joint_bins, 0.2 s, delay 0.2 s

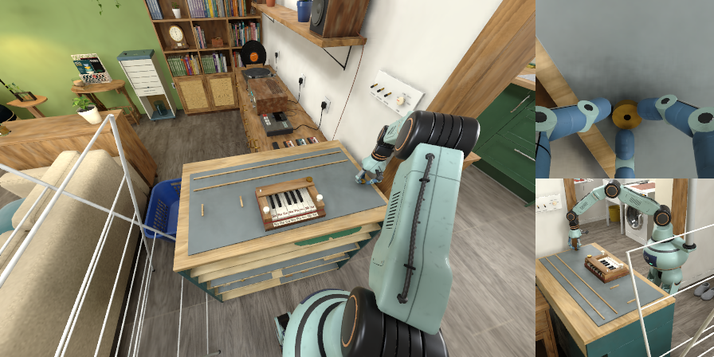R joints 40 52 73 4 52 -78, 476 -399 33, 1 0 -100, 81 59 0, 27, tips 0 -22 145, 18 11 144, -18 10 144. Torso joints 317. Base. Head -14 49. Camera 45 190 687, 64 -16 -75, -25 -97 0

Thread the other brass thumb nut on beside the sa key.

128 127 129 128 128 128 71 128 128 128 128 128 129 127 129 129 128 128 128 128 128 128
